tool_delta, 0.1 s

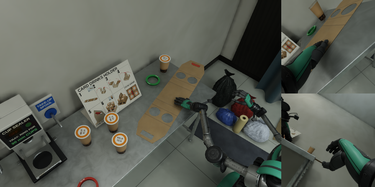R 707 1220 1011, -82 23 52, -21 -97 11, 42, tips 15 18 125, 21 75 125, 4 75 125, -12 76 122, -28 78 109. L 342 1256 916, -4 100 8, 51 9 -85, 32, tips 55 -103 75, 27 -144 97, 4 -157 98, -18 -146 97, -39 -121 88. Base. Camera 1233, 1 76 65, 100 -1 0

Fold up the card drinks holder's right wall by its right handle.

R500500500500500500501t500500500i500500500m500499500r500500500l500500500 L496508503498500502497t501500500i500501500m500505506r500502501l499498497 B500500500
